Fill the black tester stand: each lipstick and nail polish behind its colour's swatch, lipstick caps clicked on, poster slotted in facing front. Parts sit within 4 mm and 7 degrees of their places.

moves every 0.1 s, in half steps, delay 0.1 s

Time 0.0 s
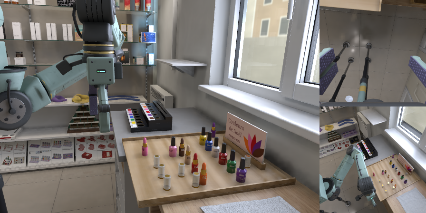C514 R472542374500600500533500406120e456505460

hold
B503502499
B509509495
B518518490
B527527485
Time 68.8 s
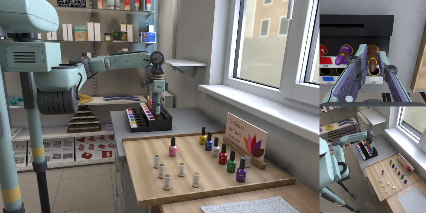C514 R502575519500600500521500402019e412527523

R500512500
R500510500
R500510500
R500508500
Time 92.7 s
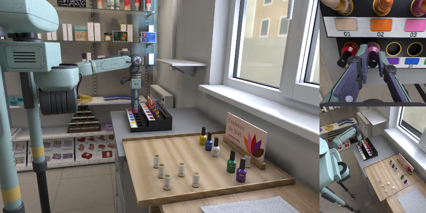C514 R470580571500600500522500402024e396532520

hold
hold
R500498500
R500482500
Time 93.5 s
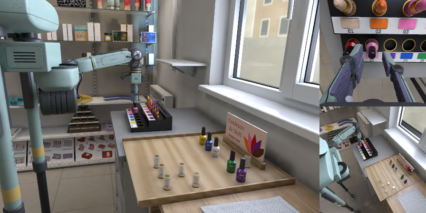C514 R471569570500600500522500402035e398526520

R547456419e508474496
R555482403e509486499
R557492397e513488500
R558500395e518492502
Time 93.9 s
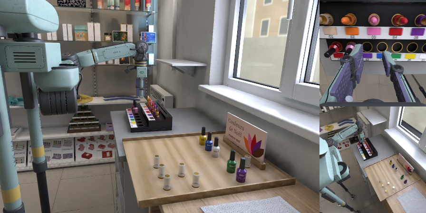C514 R482563551500600501522501402035e400521519

R557502397e526494505
R560502396e534494506
R560500396e540492506
R560500396e547492506
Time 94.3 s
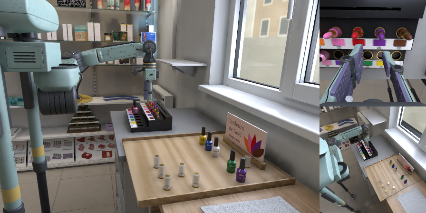C514 R494563530500600501522501402035e406520520

R560498396e554488504
R557500399e559486502
R559500393e564484499
R557500397e569484497
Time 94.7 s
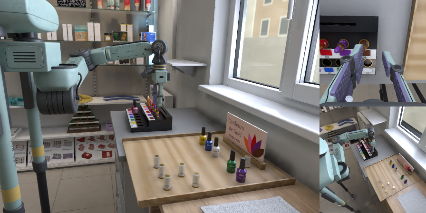C514 R507563509500600501522501402035e418516521

R559500398e577486493
R558500400e578486489
R557500397e582486484
R557500397e584482479
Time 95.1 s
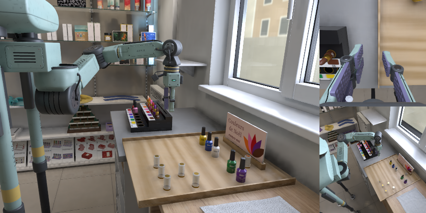C514 R519563488500600501522501402035e435513519

R560500396e590486474
R559500398e590486468
R557500399e589490463
R558500395e590490455
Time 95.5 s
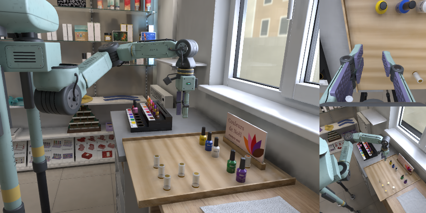C514 R530563469500600500522500402035e449511514

R559500398e590492449
R560498396
R557498399e593524446
R557500397
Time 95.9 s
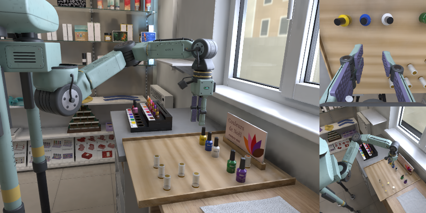C514 R543563446499600500522500402035e473510501

R560502396
R559500398
R557500397e568500416
R557502399e564498408
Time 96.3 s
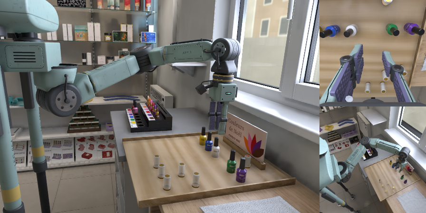C514 R556563424499600500522500402035e491513485

R557506403e558504408
R548520417e546514423
R536534439e535520442
R522538467e517520474
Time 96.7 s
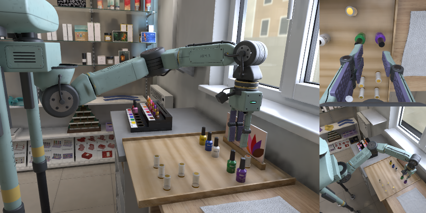C514 R566566407499600500522500402035e501515468

R508532488
R503518499
hold
hold
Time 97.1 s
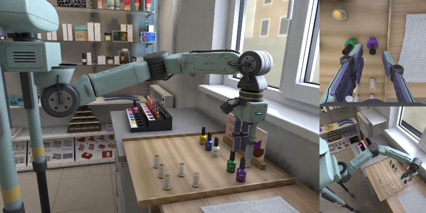C514 R567571405500600500522500402035e502517467

R499500502
R499502502
R500516500
R500530500
R500542500
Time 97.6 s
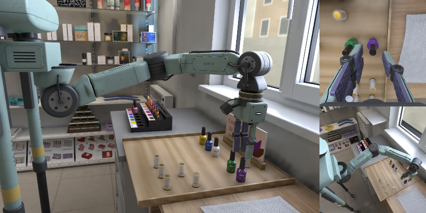C514 R567573405500600500522500402035e502519468

R500542500
R500534500
R500522500
R500510500e500498500
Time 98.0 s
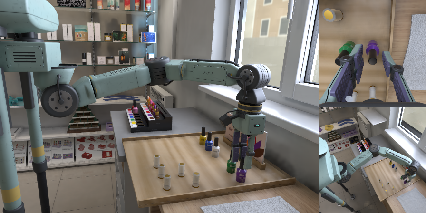C514 R567580405500600500522500402035e503523469

hold
hold
hold
R500500500500502500475
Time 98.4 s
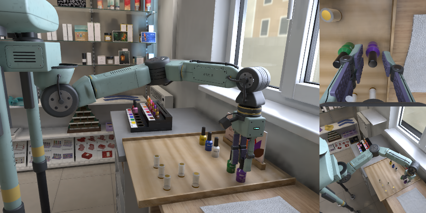C514 R567581405500600500522500402035e503522469

hold
R500500500500500500500
hold
hold
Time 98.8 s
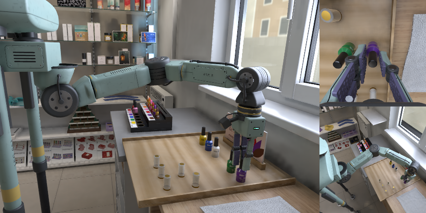C514 R567581405500600500521500402015e503522469

hold
hold
R500500500500500500495
R500498500
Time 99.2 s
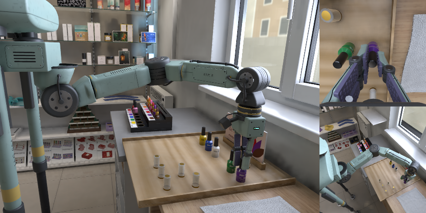C514 R567581405500600500522500402014e503522469

R500484500
R500464500
R497436503
R494414511e488458498
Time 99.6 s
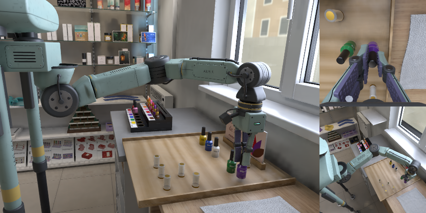C514 R567574405500600500521500402014e502519469

R486404527e479450512
R475406542e469452527
R461420563e459458549
R453434579e450466563
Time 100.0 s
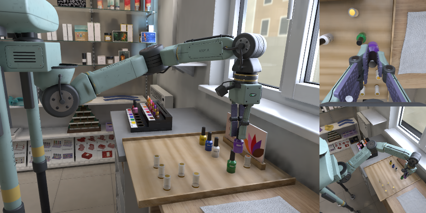C514 R562556414501600500522500402014e496510474

R450452588e445476572
R445468595e437484577
R442480598e432492580
R440488598e429498577
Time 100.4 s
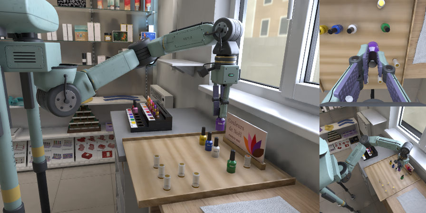C514 R551548432501600500522500402014e483506490

R441496602e425504575
R442502600e425510569
R441504602e420512565
R442504600e417514560
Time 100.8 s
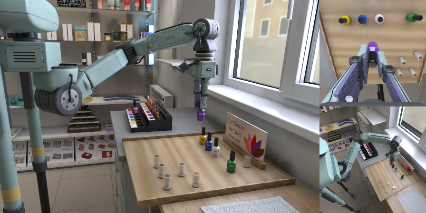C514 R540547450501600500522500402014e471506501

R442506600e418516554
R441506602e413518550
R442506598e415520542
R442504598e415520536
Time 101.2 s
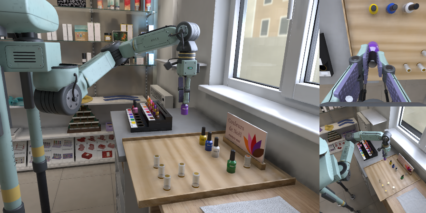C514 R526548473501600500521500402014e449511514

R442504600e417520530
R442504600e415518525
R440506598e409494512
R440506598e409490506
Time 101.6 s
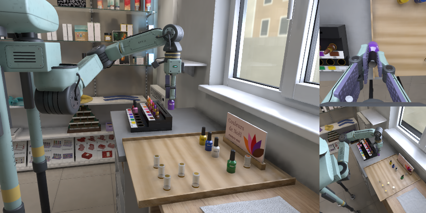C514 R515549491501600500521500402014e435514519

R442504598e420504506
R442504600e426516506
R442504600e425494495
R442504598e431490491
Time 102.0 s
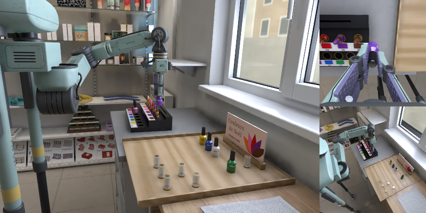C514 R501551514500600499521499402014e414514520

R443502597e443500493
R442506598e451510495
R442508598
R443512597e460502492
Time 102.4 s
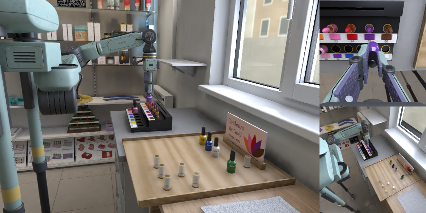C514 R488552534500600499521499402014e403515518

R443520595e463492489
R444530593e467498491
R449550586
R457566574
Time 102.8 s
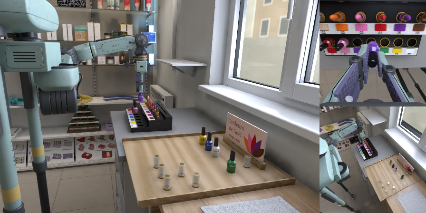C514 R477558553500600499521499402014e396517517

R472572550
R484570526e486532504
R495556509
R499538502
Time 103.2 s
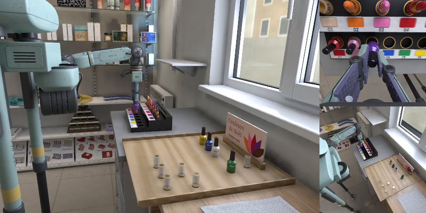C514 R472572560500600500522500402014e393524518

R502520501
hold
R500500500
hold
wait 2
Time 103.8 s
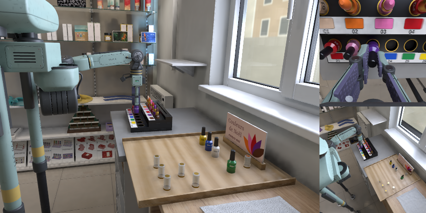C514 R472575560500600500521500402014e393526518

R500502500
R500506500
R498510499
R498510499
R500510500
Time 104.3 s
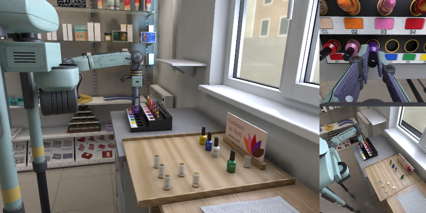C514 R472576560500600500522500402014e393527518

R500510500
R500510500
R500510500
R500510500
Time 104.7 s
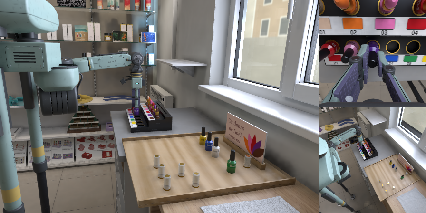C514 R472578560500600500522500402014e393528518

R500510500
R500510500
R500508500
R500504500
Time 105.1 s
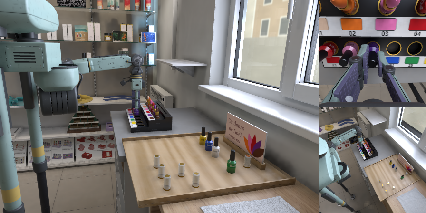C514 R472580560500600500522500402014e392529519

hold
hold
R500502500500500500521
hold
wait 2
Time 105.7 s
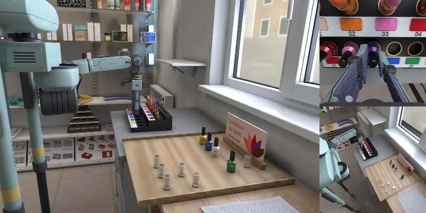C514 R472581560500600500522500402023e392529519

hold
hold
R500490500
R500474500
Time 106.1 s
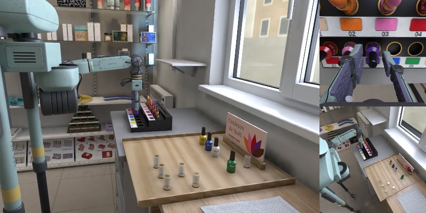C514 R472581560500600500522500402035e392529518

R504450495e504466495
R508426488
R524422468
R546444442500502500500
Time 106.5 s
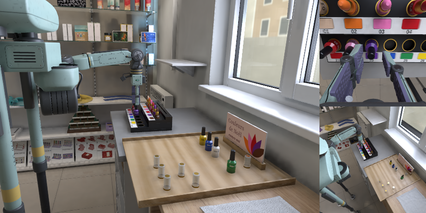C514 R473571559500600500521500402035e393523518

R565468419e533476503
R572488409e539480505
R573496407500502500500e544486507
R570500408498504499500e549488506
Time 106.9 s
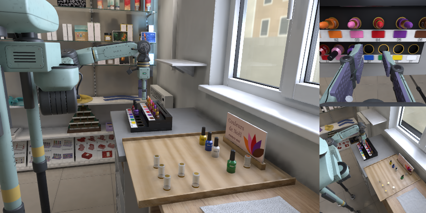C514 R487563542500600501521501402035e402518519

R573500407e555490507
R571500406498502499500e562488505
R573500407498502499500e566490504
R573500407e572486500
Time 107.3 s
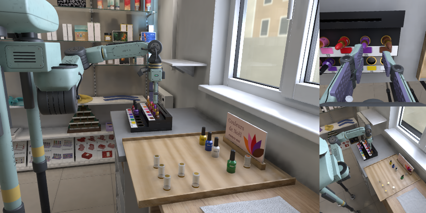C514 R502563523500600500519500402035e414515520

R573500407500504500500
R571500406
R573500407e582490491
R572500409498502499500e584488485
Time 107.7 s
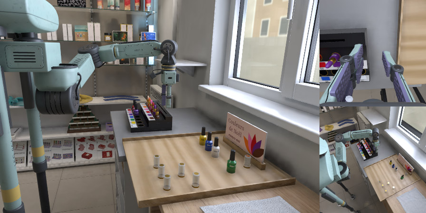C514 R517563504499600501517501401035e431512519

R570500408e586490479
R571500406e588492474
R571498406501502498500e590492468
R573498407501504498500e589494463
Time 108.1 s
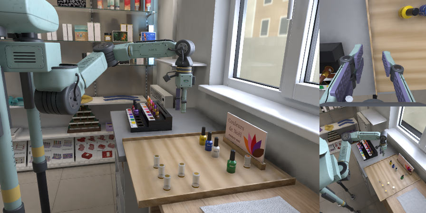C514 R532563485499600500516500401035e450510514

R572500409e589496459
R570504410498502499500e586500454
R562514420e577506457
R551528433e561514464
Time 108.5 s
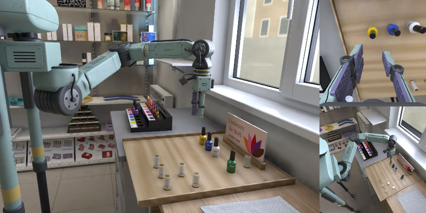C514 R545563468499600500514500401035e464510507

R534536459501502498500e539518480
R515536480e519520494
R506526496e504510501
R501512498
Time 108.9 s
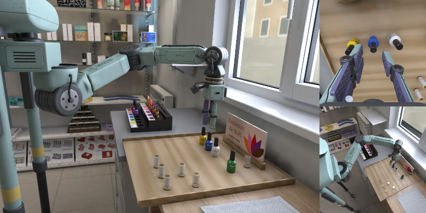C514 R553570459499600500513500401035e474513502

hold
R500500500
hold
R500508500
R498522499
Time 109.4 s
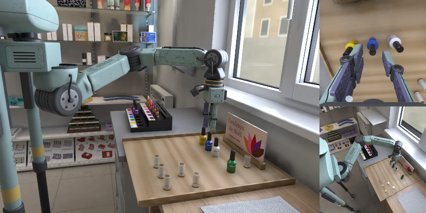C514 R553571458500600500513500401035e474514502

R498536499
R500542500
R500540500
R500528500
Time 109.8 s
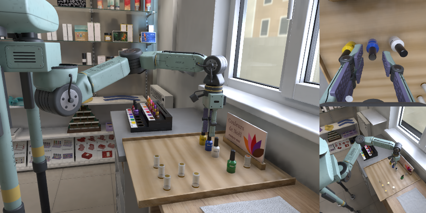C514 R553578458500600500513500401035e475518503

R500518500
hold
hold
hold
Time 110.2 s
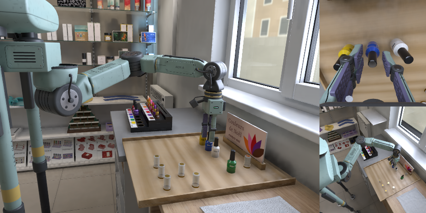C514 R553581458500600500513500401035e475519503

R500500500500500500474
hold
hold
hold
